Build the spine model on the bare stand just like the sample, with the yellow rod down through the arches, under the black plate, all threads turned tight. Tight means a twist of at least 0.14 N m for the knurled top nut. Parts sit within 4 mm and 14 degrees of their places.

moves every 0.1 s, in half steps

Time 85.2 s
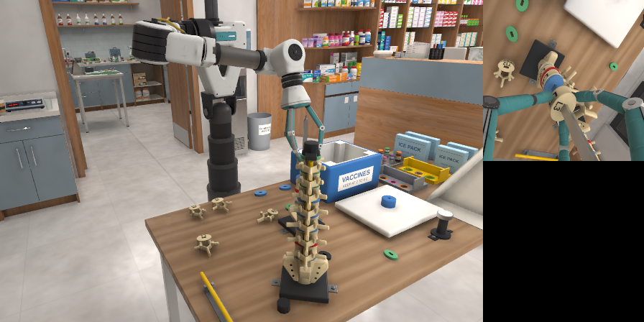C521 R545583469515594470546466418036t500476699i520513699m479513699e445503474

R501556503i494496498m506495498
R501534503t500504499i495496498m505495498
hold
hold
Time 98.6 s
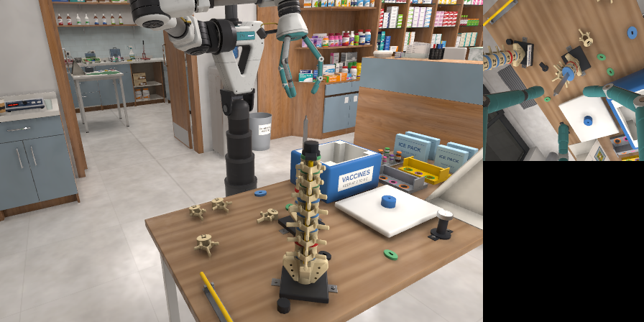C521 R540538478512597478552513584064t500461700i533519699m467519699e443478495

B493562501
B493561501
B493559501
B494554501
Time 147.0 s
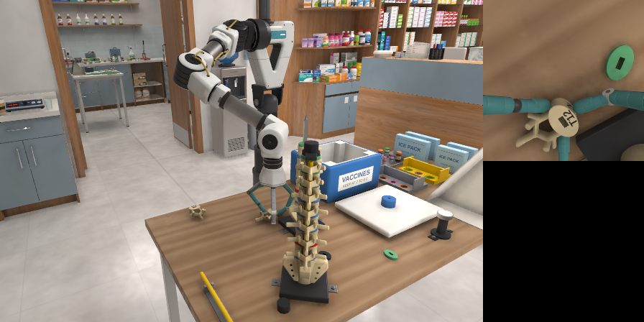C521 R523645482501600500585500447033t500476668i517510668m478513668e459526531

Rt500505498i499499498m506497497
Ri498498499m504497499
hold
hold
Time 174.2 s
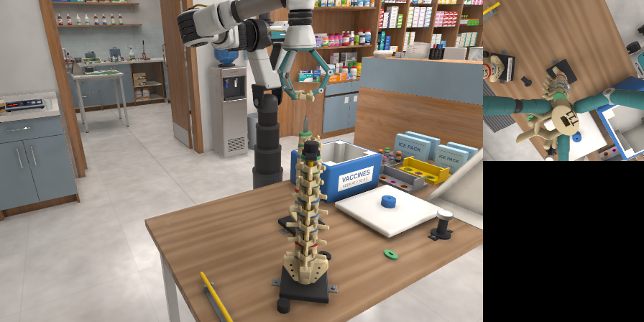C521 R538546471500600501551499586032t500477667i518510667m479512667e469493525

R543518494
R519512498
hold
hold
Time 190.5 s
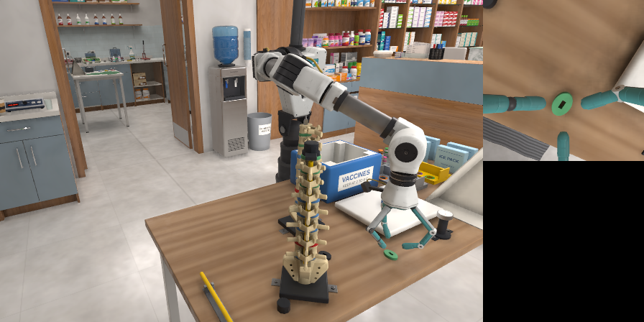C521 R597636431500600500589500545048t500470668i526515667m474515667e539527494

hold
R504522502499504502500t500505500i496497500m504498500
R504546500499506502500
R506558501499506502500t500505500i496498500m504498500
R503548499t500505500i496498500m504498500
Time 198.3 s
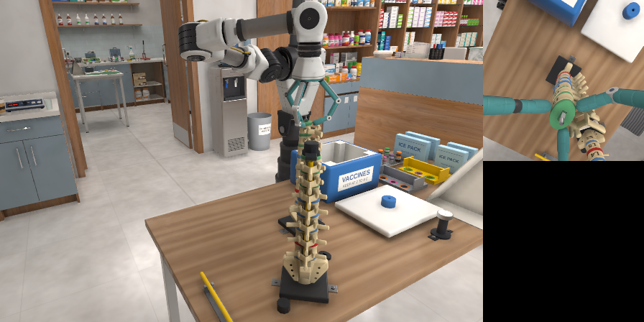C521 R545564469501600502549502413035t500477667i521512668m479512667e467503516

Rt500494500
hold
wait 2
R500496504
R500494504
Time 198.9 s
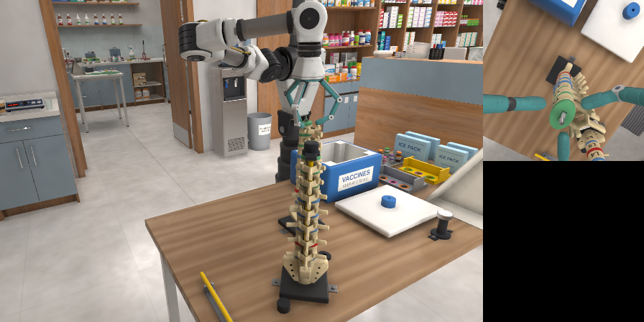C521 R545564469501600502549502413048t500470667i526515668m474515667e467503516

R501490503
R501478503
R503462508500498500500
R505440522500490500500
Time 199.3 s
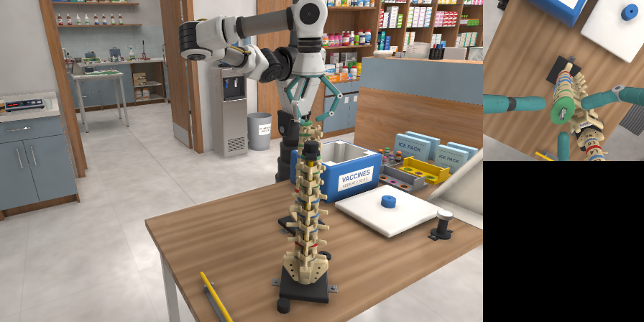C521 R545560469501600502549502413048t500470667i526515668m474515667e467502516

R509422542500482500500
R515420571497468501500
R520428596497456501500e492478516
R523436613497448501500
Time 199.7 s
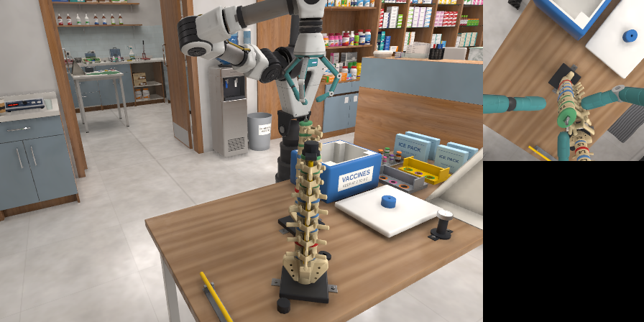C521 R547549480501600501564501423048t500470667i526515668m474515667e467499518

R524442620497446501500
R524446620499444502500
R524450616499446502500
R520456601499454502500
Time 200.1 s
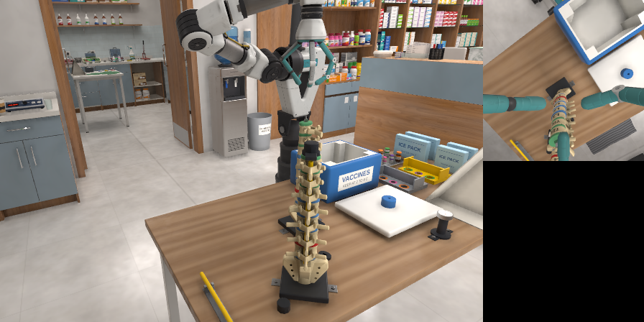C521 R551540499500600499584500446048t500470667i526515668m474515667e466495520

R516464581500464500500
R510476554502476501500
hold
hold
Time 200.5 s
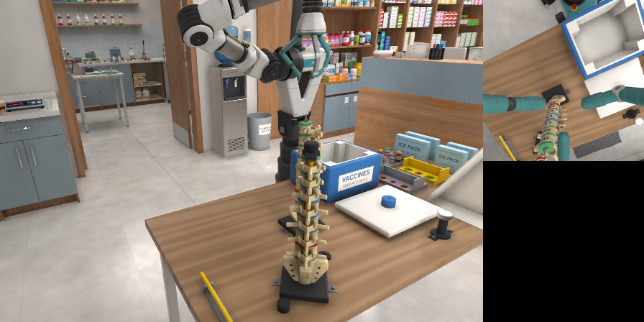C521 R552537506500600499590500457048t500470667i526515668m474515667e467492521

hold
hold
hold
B499497500
B497493501
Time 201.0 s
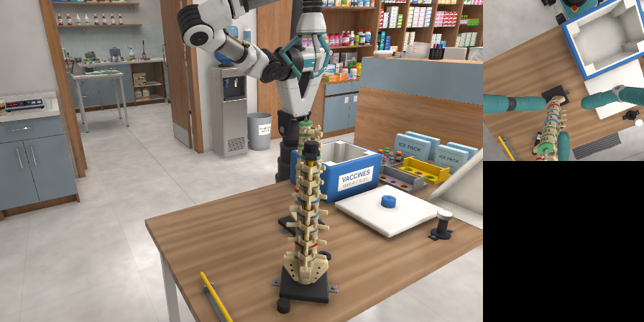C521 R552537507499600500590501457048t500470667i526515668m474515667e467492521

B495487502
B494481502
B492476503
B489472504
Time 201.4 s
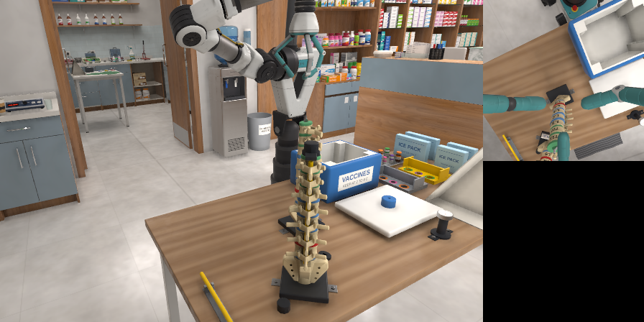C521 R545537505499600500591501458048t500470667i526515668m474515667e459493519

B487467505
B486463506
B485458507
B483454507
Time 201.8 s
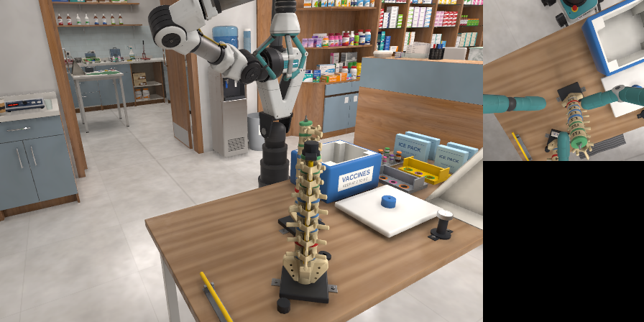C521 R532537501499600500591501459048t500470667i526515668m474515667e444493513

B481450507
B480447508
B479444508
B478441509
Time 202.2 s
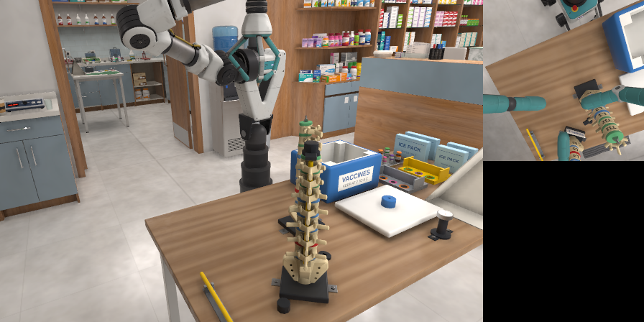C521 R509537493499600500592501462048t500470667i526515668m474515667e423493504

B478438509
B477436509
B476435510
B476434510
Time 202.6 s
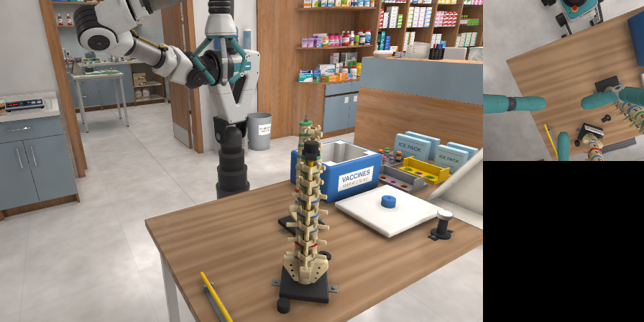C521 R484537484499600500593501464048t500470667i526515668m474515667e398493492

B475433510
B475432510
B475432510
B475433510
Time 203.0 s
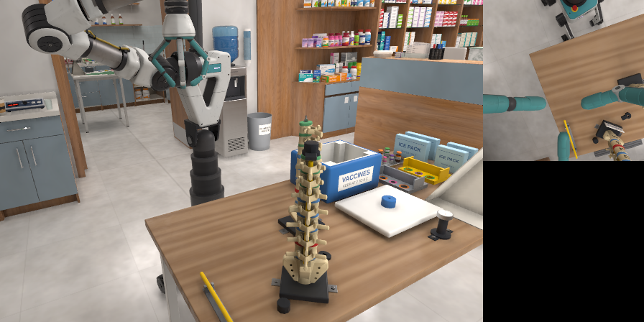C521 R458537474499600500595501467048t500470667i526515668m474515667e371492479

B476434510
B476435509
B476436509
B477439509
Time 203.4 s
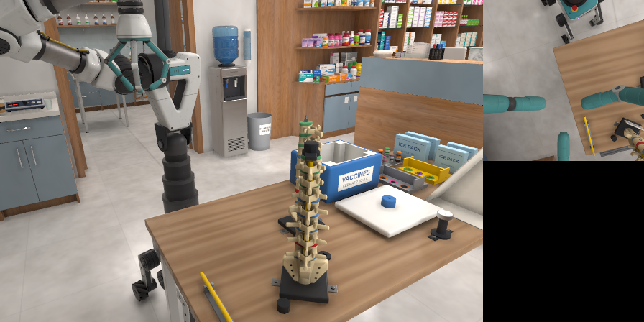C521 R436537464499600500595501470048t500470667i526515668m474515667e346492466

B479441509
B480444509
B481447508
B482451507
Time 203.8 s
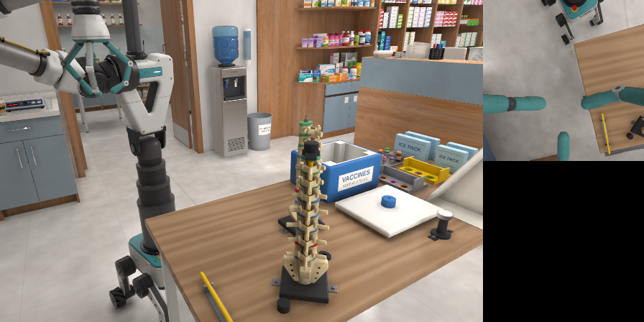C521 R411537453499600500596501473048t500470667i526515668m474515667e325492453

B483455507
B484459506
B486463505
B488468505
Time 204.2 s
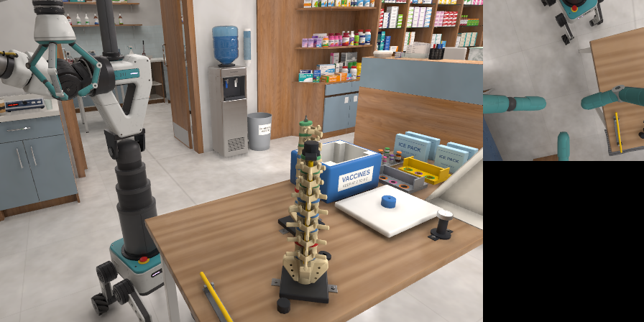C521 R395537445500600500597500475048t500470667i526515668m474515667e309491444

B490473504
B492478503
B494482503
B495488502
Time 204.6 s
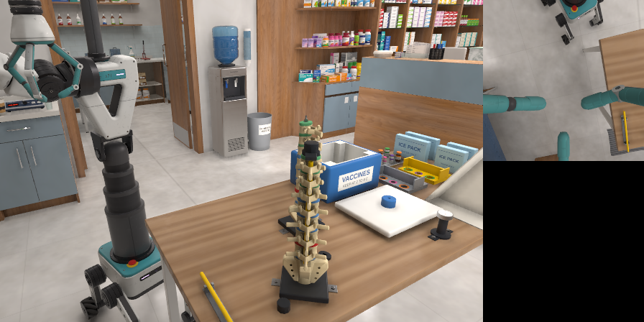C521 R387537441500600500597500475048t500470667i526515668m474515667e301491438

B497493501
B499497501
B501495506
B502490513
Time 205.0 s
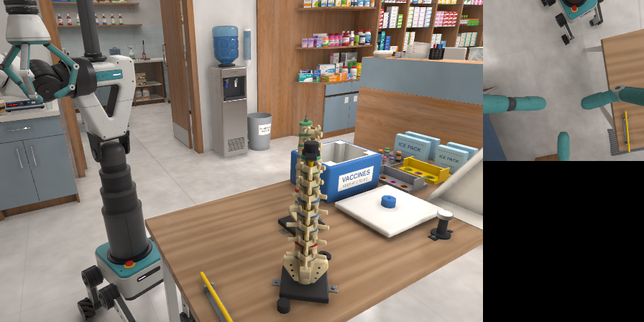C521 R386537440499600500597501477048t500470667i526515668m474515667e300491436

B503483521
B504476529
B505470537
B506465544
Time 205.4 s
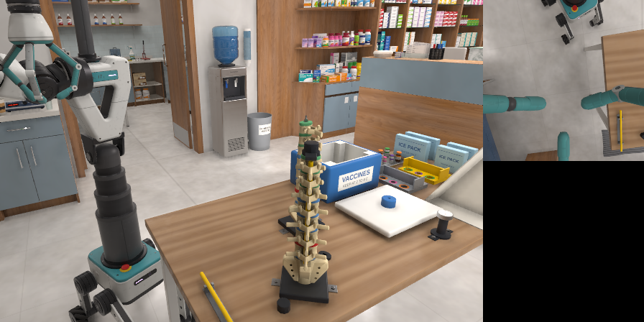C521 R390537433499600500599501485048t500470667i526515668m474515667e304493422

B507461550
B508457556
B509452562
B510448567
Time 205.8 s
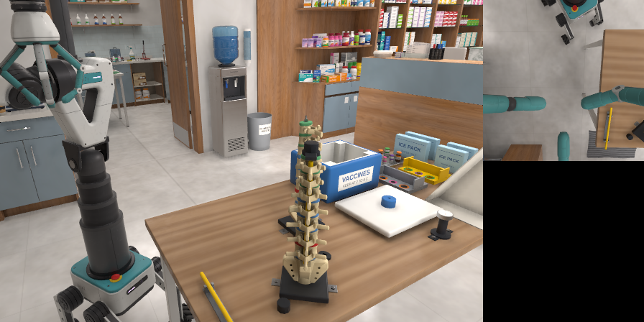C521 R399537423499600500600501499048t500470667i526515668m474515667e318493397

B511444571
B512441575
B513439578
B513438580
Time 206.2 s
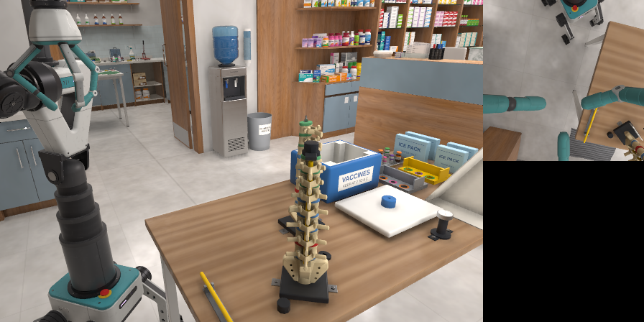C521 R418537410500600500597501525048t500470667i526515668m474515667e343492367

B513437581
B514436582
B514436582
B513437581
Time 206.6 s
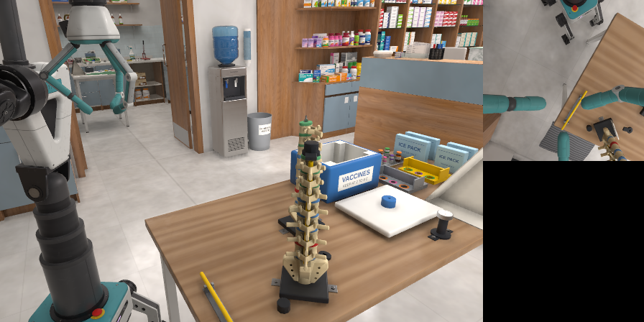C521 R440537402500600499588501548048t500470667i526515668m474515667e378492342

B513438579
B513440576
B512442573
B511446570
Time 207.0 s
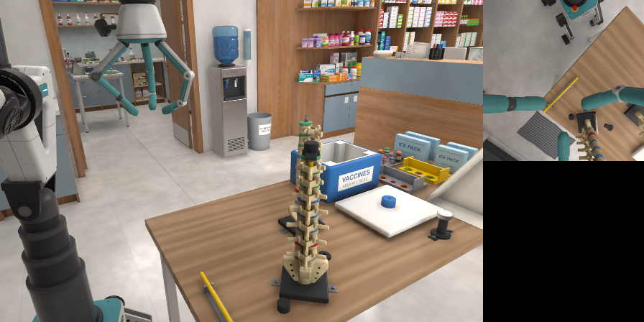C521 R462537399500600499574501567048t500470667i526515668m474515667e416492326

B510450565
B509454559
B507458554
B506462548
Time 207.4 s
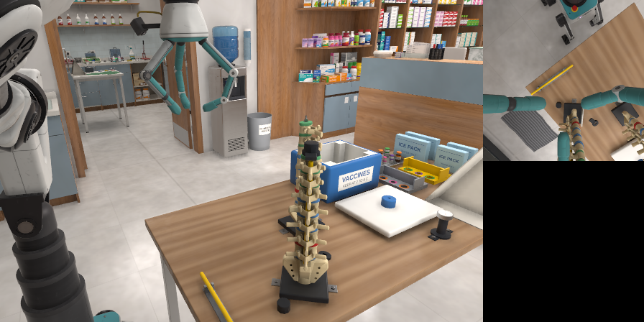C521 R479537401500600499560501580048t500470667i526515668m474515667e447491321

B506468541
B505474533
B503480525
B502485518
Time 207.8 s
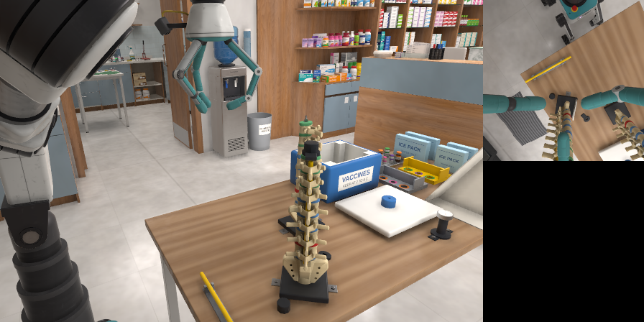C521 R489537403500600499551501586048t500470667i526515668m474515667e465491321

B501492511
hold
hold
hold
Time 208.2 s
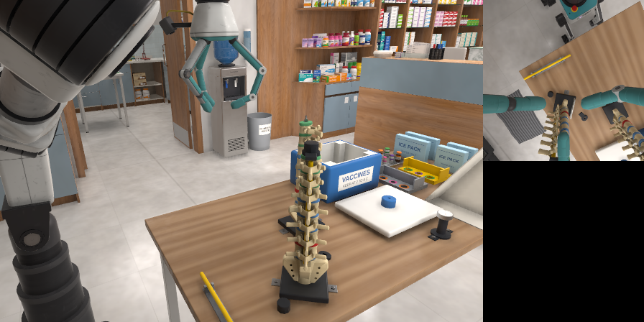C521 R490537404500600499550501587048t500470667i526515668m474515667e469491321

hold
hold
hold
R498500499
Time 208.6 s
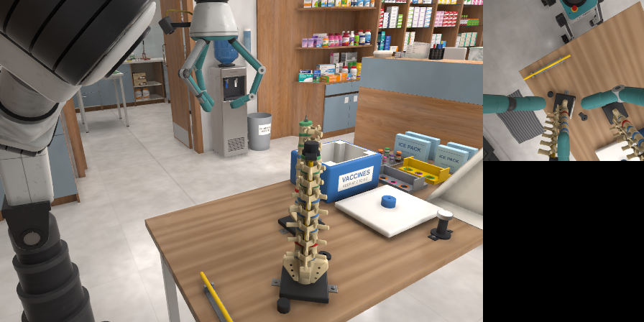C521 R490537404500600499550501587048t500470667i526515668m474515667e468492320

Re499504493
Re497498492
Re498490490
Re496486489
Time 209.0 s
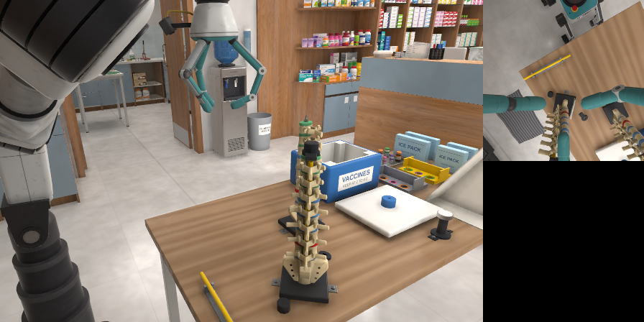C521 R490537404500600499550501587048t500470667i526515668m474515667e468491320

Re497480488
Re495478487
Re495476487
Re495476487
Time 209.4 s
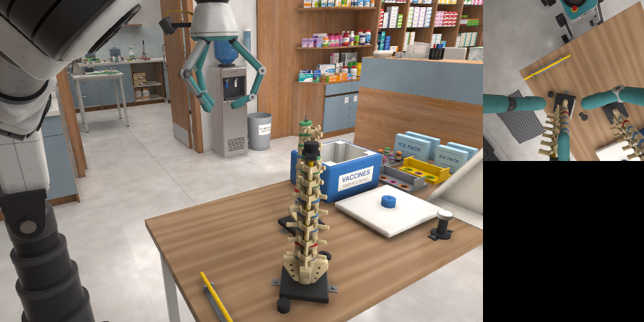C521 R490537404500600499550501587048t500470667i526515668m474515667e468486319

Re497476488
Re497474488
Re498474486
Re498472486
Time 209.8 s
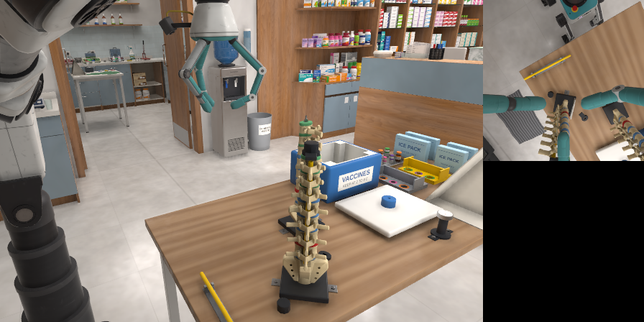C521 R490537404500600499550501587048t500470667i526515668m474515667e468480318

Re497470488
Re497474488
Re496480489
R495496502e498488490
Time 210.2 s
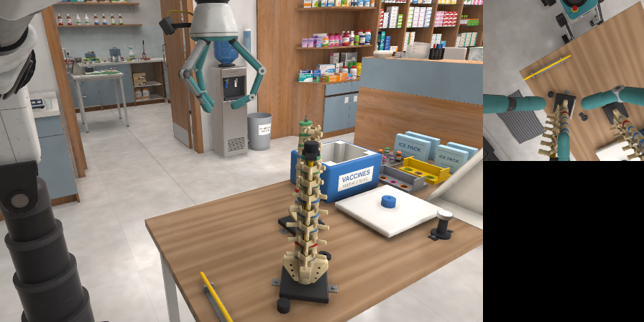C521 R490537404500600499550501587048t500470667i526515668m474515667e468475317

Re497492492
hold
R497496501
hold
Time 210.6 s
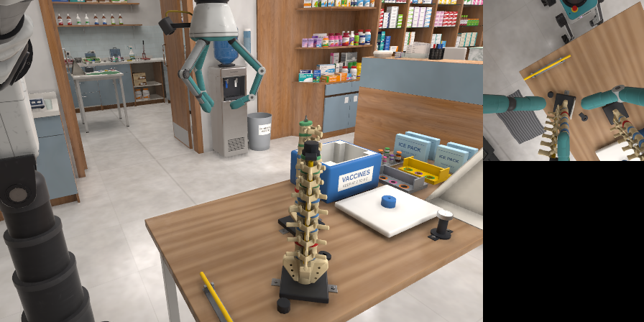C521 R490537404500600499550501587048t500470667i526515668m474515667e468473316

hold
Rt500499502i501500502m499500502
Rt500488513i509505513m491505513
Rt500466527i528516527m472516527
Rt500453527i541524527m459524527
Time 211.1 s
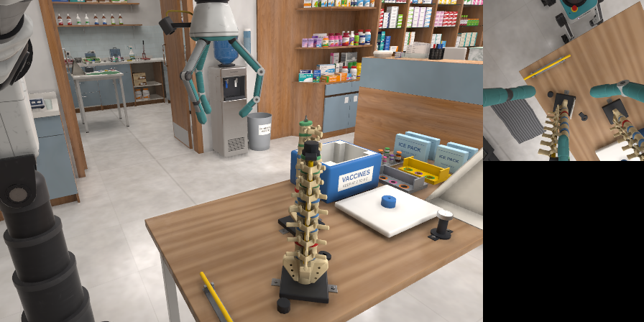C521 R490537404500600499550501587101t500442691i549528691m451528691e468473316

Rt500457516i542524515m458525516
Rt500477505
Rt500487500i511506500m489506500
hold
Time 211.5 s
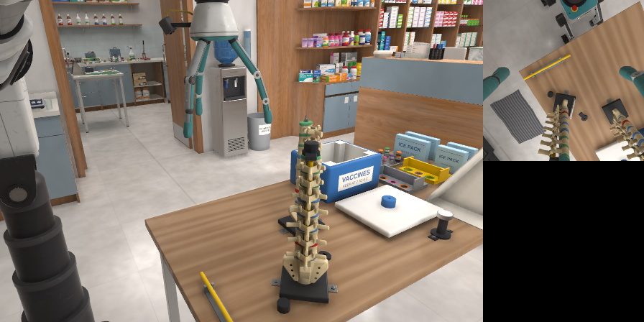C521 R490537404500600499550501587175t500406700i583548700m417548700e468473316

Rt500496499
R497502505498498499500t500504500i496498500m503498500
R499518520495492497500t500510500i491495500m508495500
R502538537489486495500t500512500i490494500m510495500
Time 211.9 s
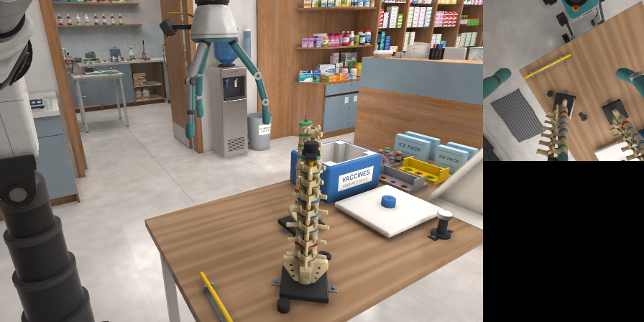C521 R490539405501600498548501588163t500412700i576544700m423544700e468472317

R505558554486480493500t500511500i490494500m509495500
R508572566482474491500t500511500i490494500m509495500
R508582575479470492500t500511500i490495500m509495500
R507588577477468493500t500511500i490494500m509495500e563470623
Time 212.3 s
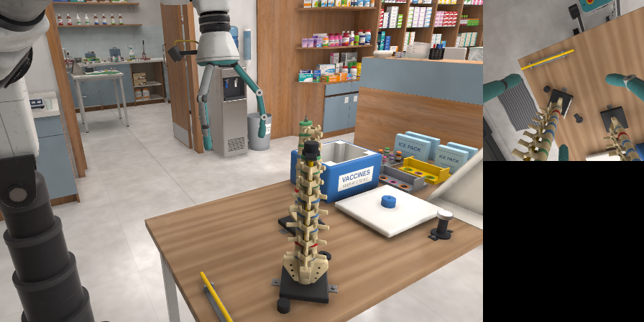C521 R492550414506599488536510593134t500428700i563536700m435537700e476466331

R507592579477468493500t500511500i490494500m509495500e561478636
R505596573475466492500t500511500i490494500m509495500
R499602566474464494500t500511500i490494500m509494500
R493608556471464495500t500511500i490494500m509494500
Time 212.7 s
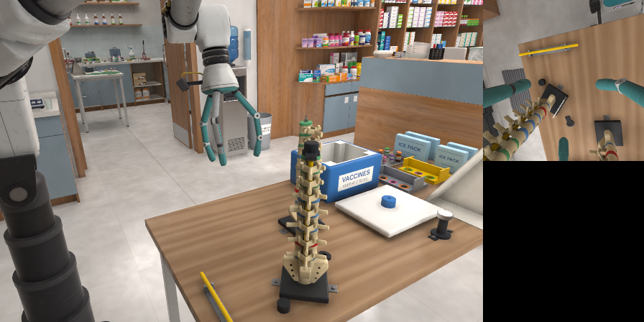C521 R494566425512596474518523596104t500443700i549528700m447530700e486463355

R486612542469462496500t500511500i490494500m510494500
R477614529468462498500t500511500i490494500m510495500e540564624
R469614509467462500500t500512500i490494500m510495500e536580606
R461612493469464500500t500512500i490494500m510494500e529594592
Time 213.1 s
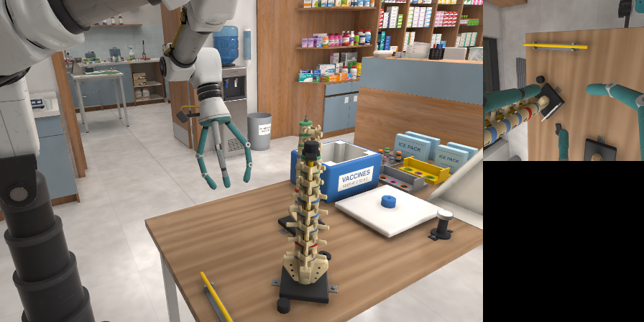C521 R491584428520590460499541591074t500458700i536521700m460523700e493471377

R455608478468466502500t500512500i489494500m510494500e526604570
R449602467470468503500t500513500i489494500m511494500e519602558
R447598457470472503500t500506500i490495500m511494500e512594559
R446596452470472503500t500506500i495497500m510494500e505584564
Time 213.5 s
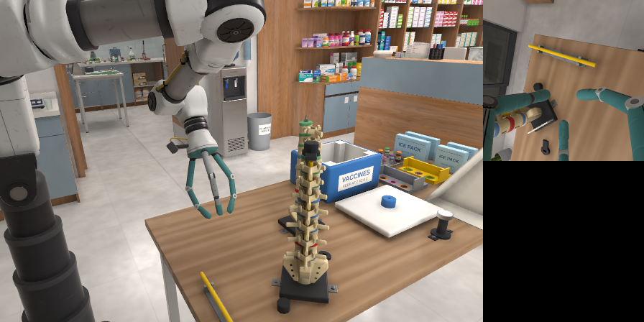C521 R484600422526582449483556581044t500472700i523514700m474515700e496487389

R446594450469474505500i497498500m505497500
R446594450471476506500t500504499i496498499m503498499
R454590453472480507500t500501500i499500500
R459586460478482505500m501499500
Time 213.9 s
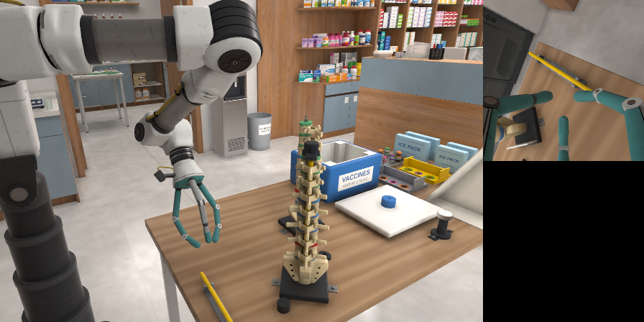C521 R477615413531574440472567568036t500475700i520512699m479512699e496500400

R471576473485488504500e491586518
R479562483490492502500i501500500e495578497
R489540490e498556486
hold
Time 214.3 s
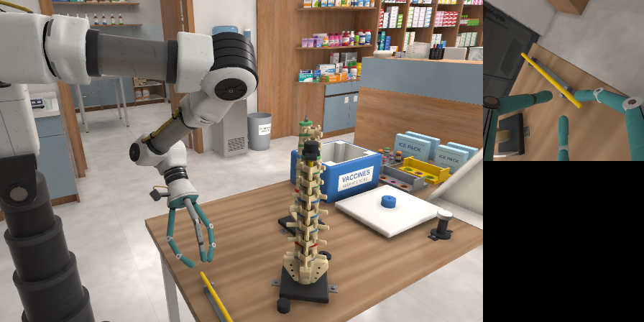C521 R474624410533571437468571563037t500475700i521512700m479512700e494512402

hold
hold
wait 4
R498498504
hold
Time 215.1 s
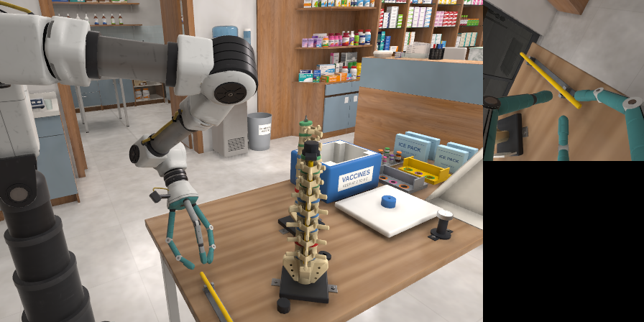C521 R474625410533571437468571563037t500475700i522512700m479512700e494514402

hold
hold
R496514498t500502500i499499500m501499500
R495528496502500501500t500506500i495497500m505497500
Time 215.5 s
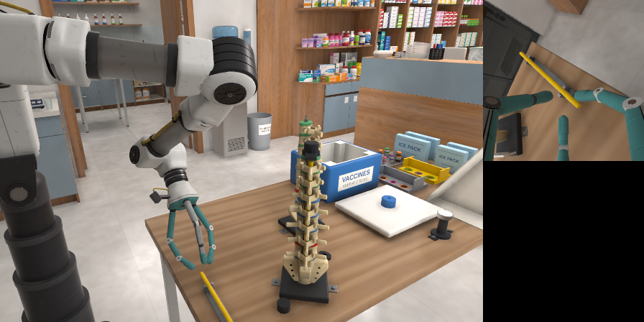C521 R474626410533571437468571563035t500477700i521512700m479512700e494514402

R495540496t500506500
R496542498t500506500i495498500m505498500e494540488
R496538498t500506500i495498500m505498500e494544484
R498528499t500506500i496497500m505497500e494542480
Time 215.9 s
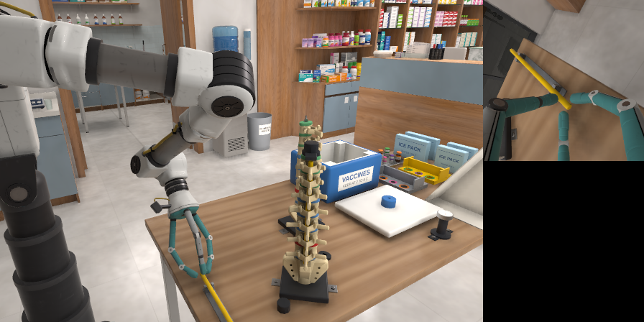C521 R474633410532571437468570563019t500486700i514509700m486508700e493520401

Rt500506500i496497500m504497500e497528483
Rt500506500i496497500m504497500
Rt500501500i495498500m505497500
Ri495498500m505497500
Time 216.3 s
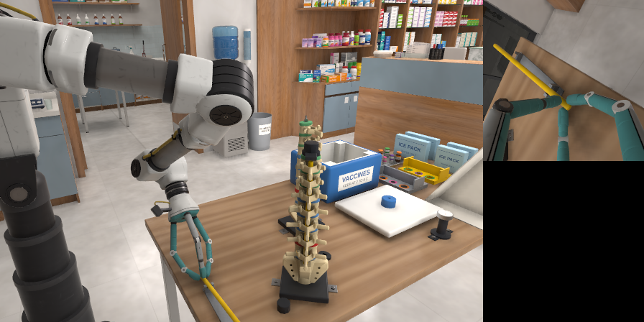C521 R474634410532571438468570563009t500490700i510506700m490505700e493523399

R497498501t500505499i497498499m503498499
R497494501t500510497i491495496m509496496
R497470501t500511496i488494494m513494494
R497440501t500507498i491496497m509496497
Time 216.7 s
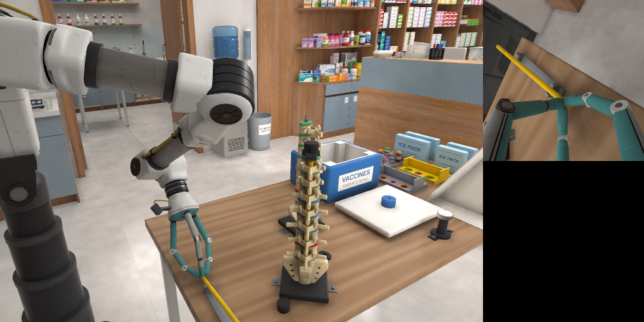C521 R474632410532571438468570563000t500496698i507503698m493503699e493523399

R497410501i491496497m509496497
R498392499t500506498i490495496m511495496e516422481
R499380502t500507497i488494495m512494495e515408483
R502376505500500500500t500508496i487494494m513493494e512398484
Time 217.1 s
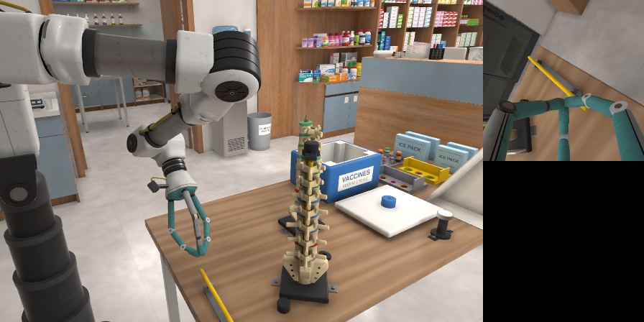C521 R474615410533572438467570564000t500497698i506503698m495504699e496512396

R508372520505502503500t500510496i487492494m513492494
R518370535512502503500t500507498i491494497m509494496
R526370552518504504500t500501502i499499502m502498501
R530370561522504504500t500500501m502499501
